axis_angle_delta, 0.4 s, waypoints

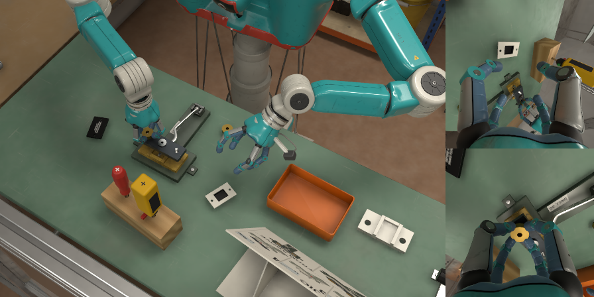R 511 -46 82, 0 0 -100, -9 100 0, 23, tips 0 -19 121, 18 0 122, 0 18 121, -18 0 121. L 493 198 121, 58 -40 -71, 78 55 32, 75, tips 0 44 123, 44 0 123, 0 -44 123, -44 0 123. Base. Camera 1050 482 1130, -47 -27 -84, -48 88 -2

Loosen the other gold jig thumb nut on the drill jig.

right position: 0.0 0.0 0.3; rotation: -0.01 0.00 1.00 55.4; gripper: 0.8; thumb: 0.0 1.4 -0.8; index: -2.4 0.0 -1.4; middle: 0.0 -2.1 -1.2; ring: 2.2 0.0 -1.3
left position: 0.0 0.0 0.0; gripper: 7.5; thumb: 0.0 0.0 0.0; index: 0.0 0.0 0.0; middle: 0.0 0.0 0.0; ring: 0.0 0.0 0.0
